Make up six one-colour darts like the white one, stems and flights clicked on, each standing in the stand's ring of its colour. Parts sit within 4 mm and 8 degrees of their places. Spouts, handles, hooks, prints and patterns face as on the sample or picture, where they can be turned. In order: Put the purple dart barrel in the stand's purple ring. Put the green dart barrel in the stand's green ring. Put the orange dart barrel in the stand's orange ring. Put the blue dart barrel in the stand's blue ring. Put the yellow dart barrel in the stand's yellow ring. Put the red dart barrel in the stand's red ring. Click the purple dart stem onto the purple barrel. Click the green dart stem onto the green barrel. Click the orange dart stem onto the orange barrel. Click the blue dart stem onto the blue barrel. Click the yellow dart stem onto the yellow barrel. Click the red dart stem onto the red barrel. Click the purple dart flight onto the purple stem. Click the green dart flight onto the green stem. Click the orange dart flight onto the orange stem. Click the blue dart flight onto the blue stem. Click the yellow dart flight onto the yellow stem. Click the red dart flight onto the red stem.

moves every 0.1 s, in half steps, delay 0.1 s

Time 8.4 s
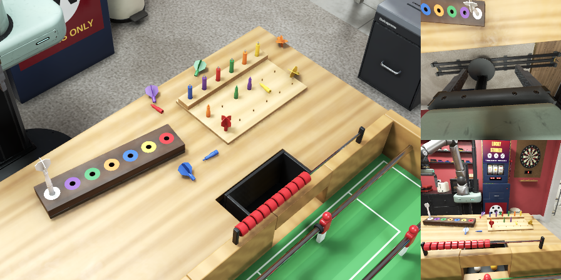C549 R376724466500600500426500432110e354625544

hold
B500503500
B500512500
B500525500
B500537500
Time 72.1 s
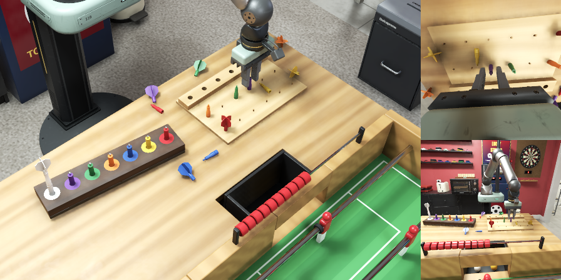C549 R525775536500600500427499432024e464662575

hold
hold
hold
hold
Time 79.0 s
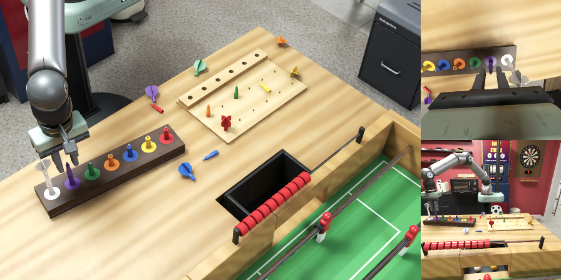C549 R420758452500600500417500444024e412668536

R522460517
R552466538501498499500
R580478561501496499500
R596486573500496500500e549452550
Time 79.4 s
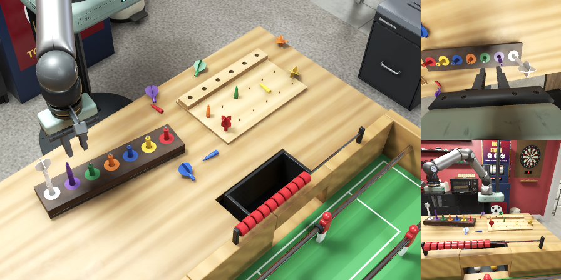C549 R428750458500600500418500443024e414662540

R597492577500496500500
R599496578501496501500
R599498578501496501500
R602502578500496500500
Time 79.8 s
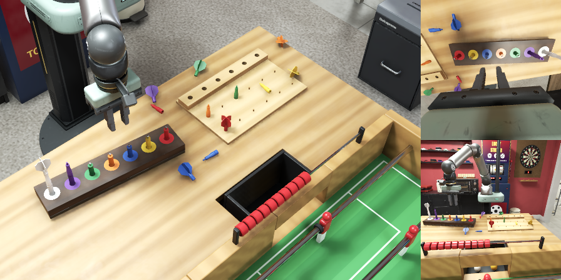C549 R449749475500600500419500441024e424652552

R602504578500496500500
R602506578500494500500
R600510577
R599512576500496500500
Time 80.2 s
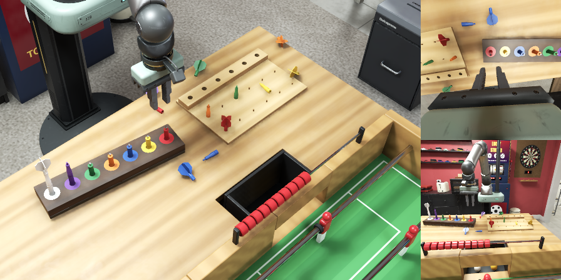C549 R472750493500600500422500438024e433648561

R600514577500494500500
R600518577
R599520576501496499500
R599528576501494499500
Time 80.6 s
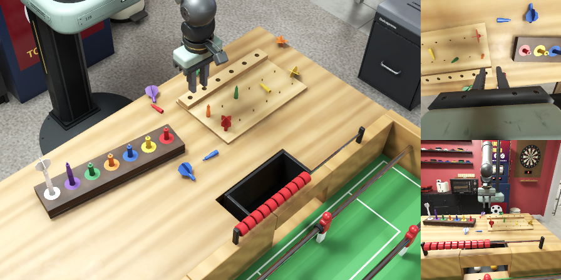C549 R493753510500600500424499436024e442648568

R595534574500494500500
R580540564
R562542548500498500500
R537540528
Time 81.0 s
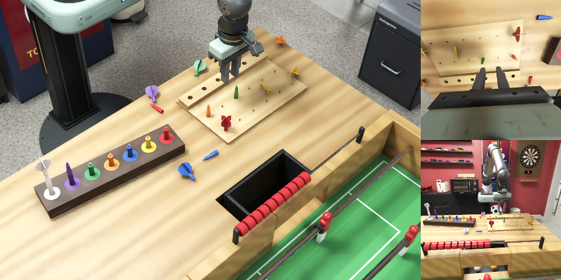C549 R512761525499600500426499433024e453652573

R516536512
R503520503
hold
hold
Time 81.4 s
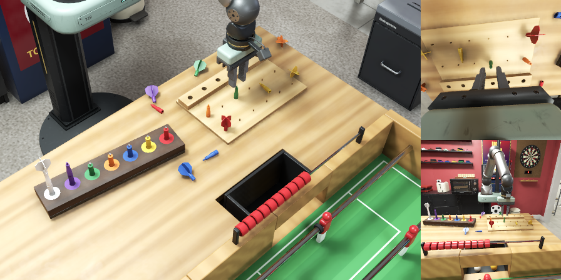C549 R516767528500600500426500433024e458656573

hold
R500510500
R500520500500498500500
R500526500
R500524500
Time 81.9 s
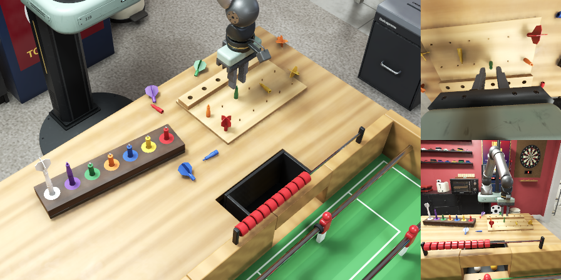C549 R516769528500600500426500432024e458657573

R500522500
R500516500
R500510500
R500506500
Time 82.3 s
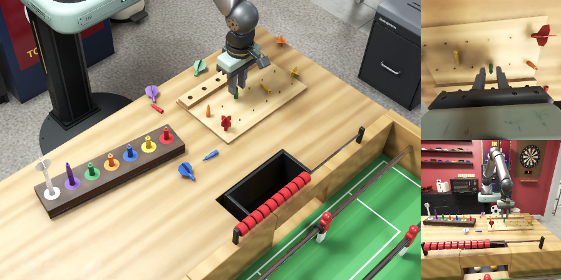C549 R516774527500600500427500432024e460660572

hold
hold
R500500500500500500476
hold
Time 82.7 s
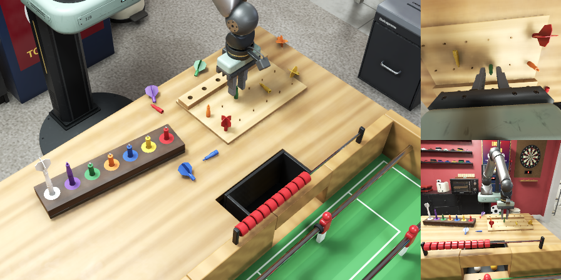C549 R516775527500600500427500432024e460660571

hold
hold
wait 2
R500484500
R497468497
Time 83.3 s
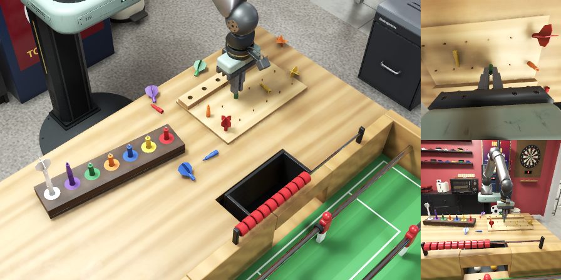C549 R516774527500600500427500432007e460660571

R479454484500502500500
R459448468
R435446450501504499500
R420448436500504500500
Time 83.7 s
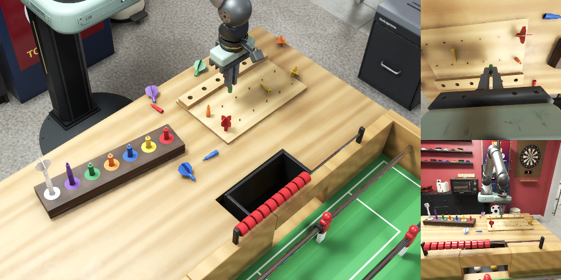C549 R510764523500600500426500433007e455655572

R410458430500504500500
R407464427500504500500
R405470426500504500500
R404476424501504501500
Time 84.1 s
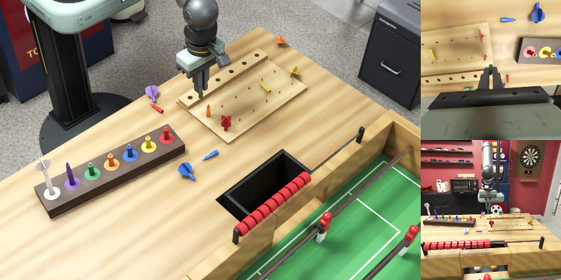C549 R490755507501600500424500435007e443649567

R404480424501506501500
R405484423500506500500
R405488426499504501500
R404490424499504501500
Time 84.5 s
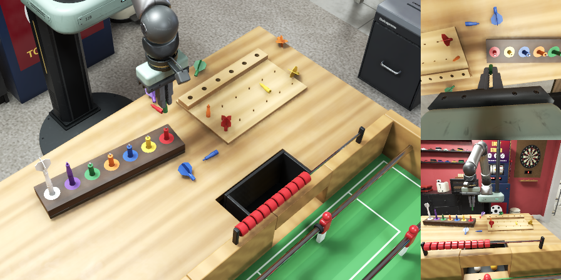C549 R469751490500600501421501438007e433648561

R403492423500506500500
R403496423500506500500
R404500424500504500500
R407504427500504500500
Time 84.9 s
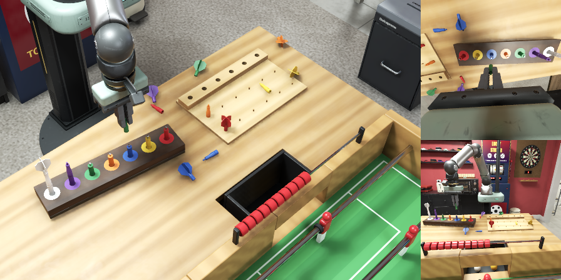C549 R448749473500600501419500441007e425652552

R420510436499506499500
R438516449
R460522467499502501500
R479526484
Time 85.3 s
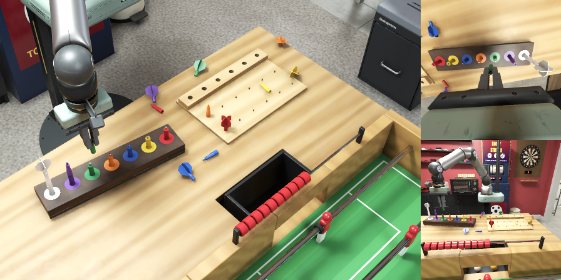C549 R433751461501600500417501444007e417659543

R493518496
hold
hold
hold
R501504499
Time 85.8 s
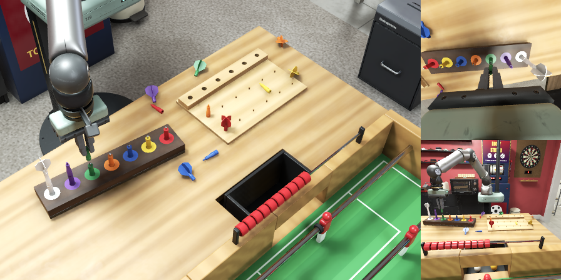C549 R430755459500600500417500444007e417662541

R501510499
R501514499
R500512500
R500510500
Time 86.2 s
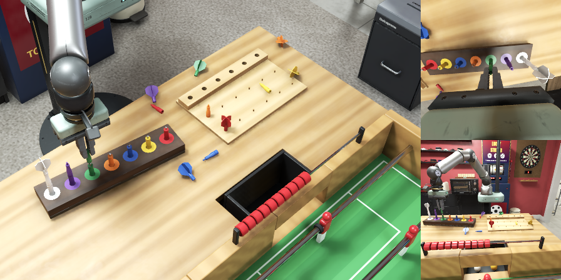C549 R430757458500600500417500444007e417663540

R500508500
R500506500
R500506500
R500508500
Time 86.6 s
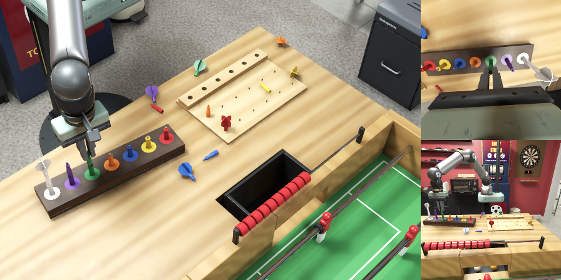C549 R430759458500600500417500444007e417663540

R500510500
hold
R500502500
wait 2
R500508500
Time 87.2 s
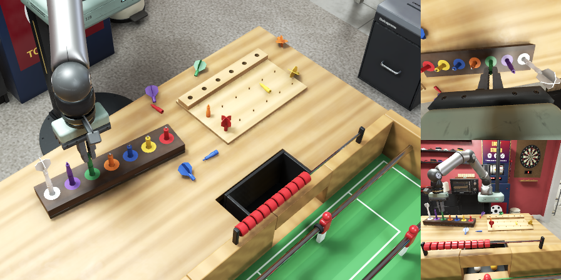C549 R430760458500600500417500444007e417664539

R500516500
R500524500
R500530503
hold
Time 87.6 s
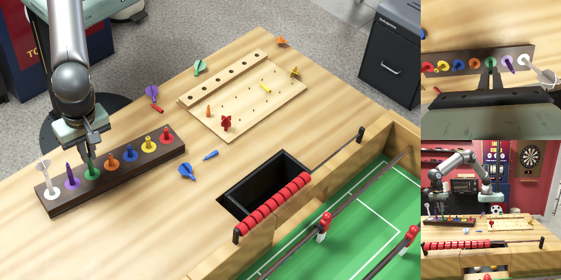C549 R430761458500600499417500444007e417664539

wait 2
R500516503
R500506503
R499502501
R499500501503500500517
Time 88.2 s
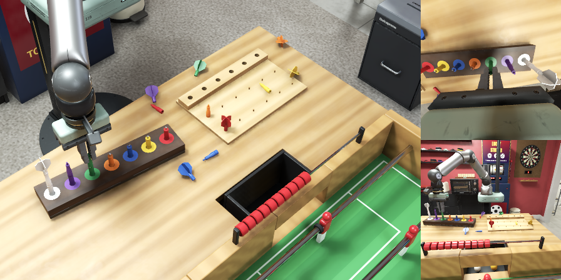C549 R430761458500600500417500444007e417664539

hold
R500500500500500500500
hold
R500496500
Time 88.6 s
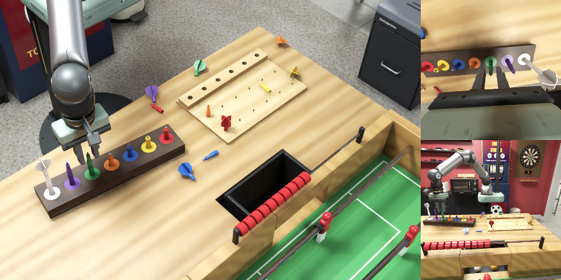C549 R430761458500600500417500444024e417664539

R500484500
R501470501
R507462507
R518460513
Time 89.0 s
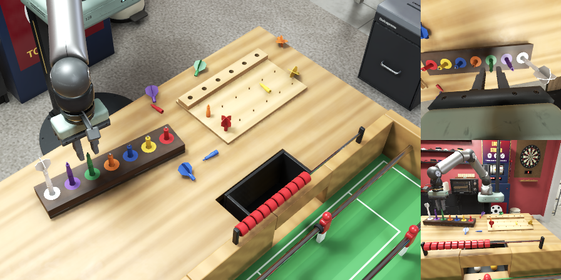C549 R430756459500600500417500444024e417663540

R546466533500498500500
R571476553500496500500
R588486566500494500500
R593492570500494500500
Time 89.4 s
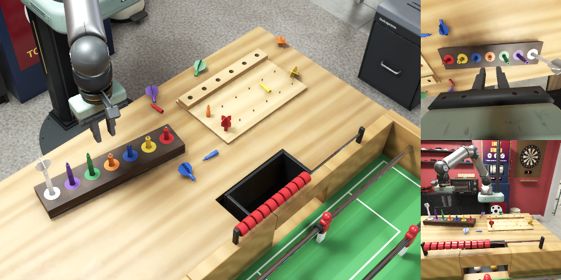C549 R439750466500600500418500443024e420656547

R594498572500494500500
R596504573500494500500
R594508572500494500500
R594512572501494501500
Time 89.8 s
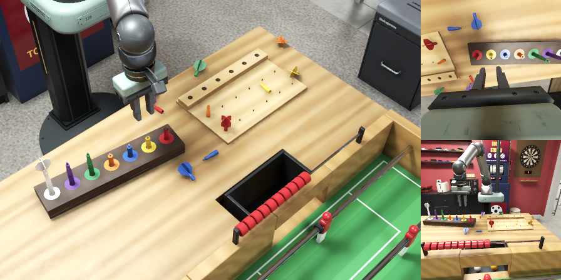C549 R463750484500600500421500439024e429650556

R593518570500494500500
R593524570501494499500
R591530569501494499500
R587538565500494500500
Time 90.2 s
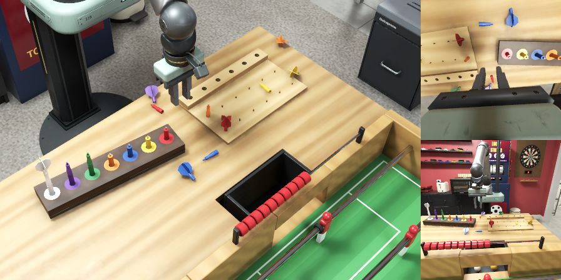C549 R483754499500600500424500435024e438649563

R569542552500494500500
R549544539
R527542521
R512534511500498500500
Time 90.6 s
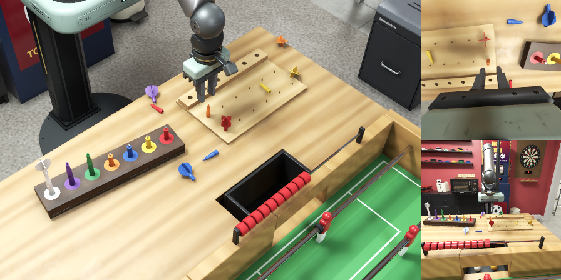C549 R496762509500600500426500433024e446653565

R503520503
hold
hold
hold
R500510500
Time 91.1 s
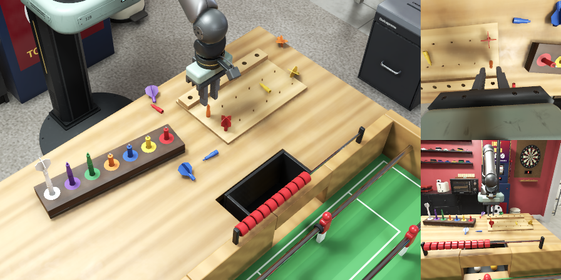C549 R497767511500600500427500432024e448655564

R500522500
R500528500
R500526500
R500520500
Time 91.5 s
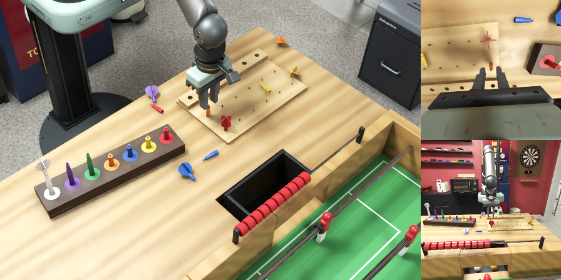C549 R497770510500600500427500432024e449657563

R500516500
R500510500
R500506500
hold
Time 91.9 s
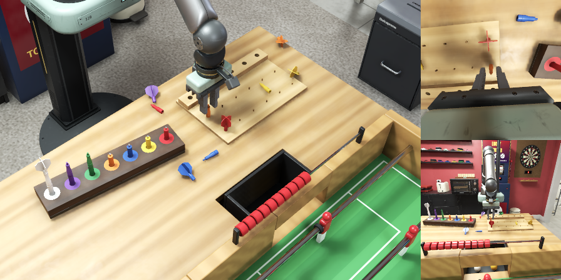C549 R497774511500600500427500432024e450658562

hold
R500500500500500500476
hold
hold
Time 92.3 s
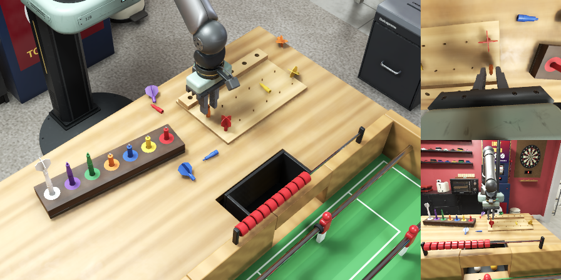C549 R497775511500600500427500432007e451659562

hold
hold
hold
R500482500
R497464497
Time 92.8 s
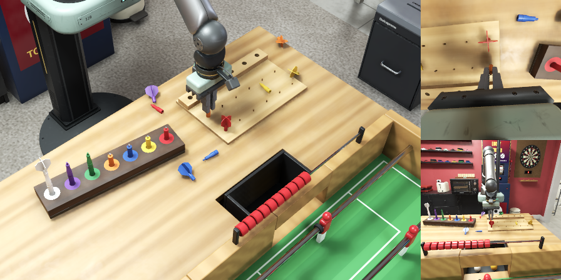C549 R497774511500600500427500432007e451659562

R481446485500502500500
R459438468500504500500
R434434448500506500500
R416440435500506500500
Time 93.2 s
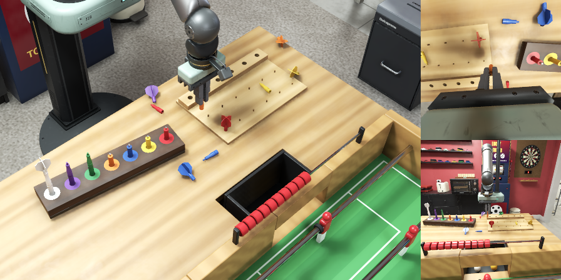C549 R493764507500600500426500433007e446653564

R407450427500506500500
R404462424500508500500
R401472422500508500500
R398480422501508501500
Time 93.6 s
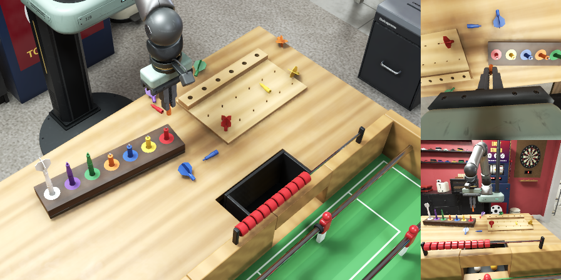C549 R474753492500600500422500437007e434649560

R398488422501508501500
R401494422500508500500
R411506431499506499500
R429516444500506500500
